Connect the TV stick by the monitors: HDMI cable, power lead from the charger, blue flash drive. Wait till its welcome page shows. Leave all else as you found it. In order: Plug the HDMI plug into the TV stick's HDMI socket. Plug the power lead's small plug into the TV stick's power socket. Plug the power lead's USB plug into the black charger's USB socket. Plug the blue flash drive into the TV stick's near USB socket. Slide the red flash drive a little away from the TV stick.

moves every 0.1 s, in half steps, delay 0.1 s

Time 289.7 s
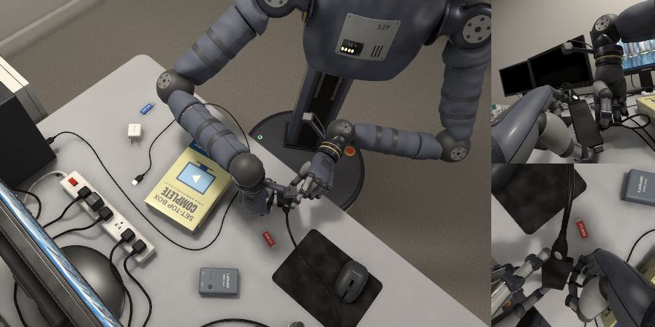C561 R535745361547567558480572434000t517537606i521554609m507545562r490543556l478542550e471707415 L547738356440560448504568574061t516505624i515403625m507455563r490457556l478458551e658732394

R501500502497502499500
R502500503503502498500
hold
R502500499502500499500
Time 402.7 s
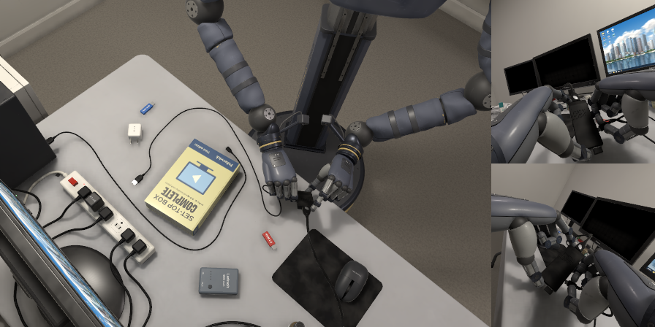C561 R547744357525585453517449416000t518534607i519555608m507544567r490542559l479541554e488679457 L559738355440561448504567574061t514505624i515403625m507455563r490457556l478458551e657684403

R497500499t500504498i500496498
R494500501
Rm500499501r500500501l501500501
R497502499
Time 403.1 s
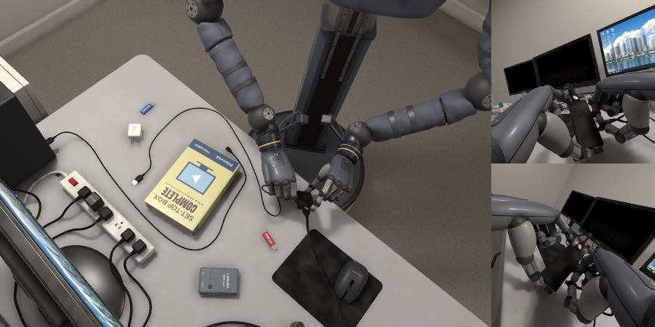C561 R546744357525585453517449416000t518534607i519555609m507545566r490542559l478541553e488679457 L559738355440561448504567574061t514505624i515403625m507455563r490457556l478458551e657684403

R502502499m500499502
hold
R503500501
R504500500
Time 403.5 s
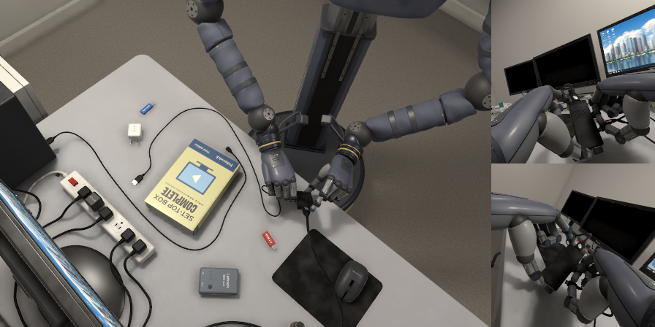C561 R547744357525585453517449416000t518534607i519555609m507543568r490542560l479541554e488679457 L559738355440560448504567574061t514505624i515403625m507455563r490457556l478458551e657684403

hold
hold
hold
R501498502
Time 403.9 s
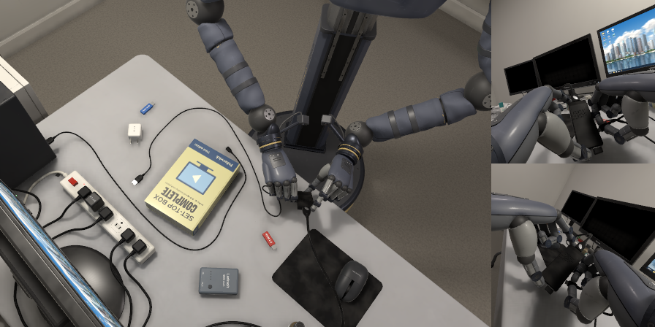C561 R547744357525585453517449416000t517534607i519555609m507543568r490542560l479541554e488679457 L559738355440561448504567574061t514505624i515403625m507455563r490457556l478458551e657684403

hold
hold
R501498502
hold
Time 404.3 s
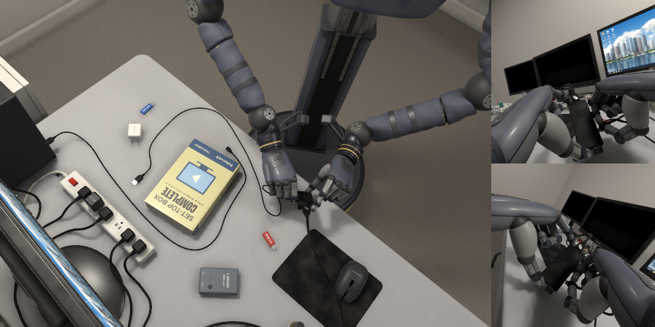C561 R547744357525585453517449416000t517534607i519555609m507543568r490542560l479541554e488679457 L559738355440561448504567574061t514505624i515403625m507455563r490457556l478458551e657684403

R500500500
R500500500
hold
hold
